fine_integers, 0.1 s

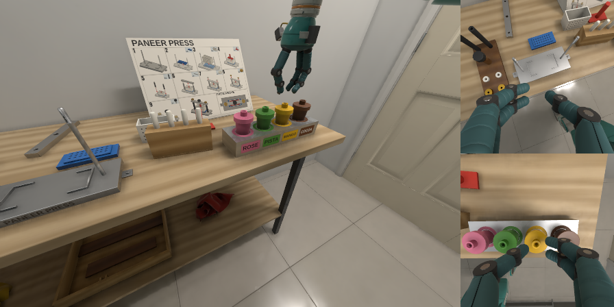R 520 -393 152, 5 0 -100, 2 -100 0, 25, tips 0 -22 145, 12 20 146, -12 21 147. L 437 250 234, 37 -16 -91, -40 -92 -1, 24, tips 0 21 145, 12 -20 147, -12 -20 146. Base. Head -27 36. Camera 186 -40 255, 72 -37 -59, -46 -89 0
51976,-39272,15231,31383,240,749,2530,0,-2186,14535,1152,2048,14633,-1151,2061,14667,43714,25027,23383,29350,-6172,6233,2397,0,2090,14526,1152,-2022,14676,-1152,-2012,14622,0,0,0,-4785,6287

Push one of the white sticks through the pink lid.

52832,-34386,15180,31445,2412,1108,2542,0,-2135,14564,1152,2059,14627,-1151,2036,14672,43723,25030,23325,29349,-6170,6221,2390,0,2038,14513,1151,-2032,14671,-1152,-1975,14629,7,-4,-1,-4779,6287
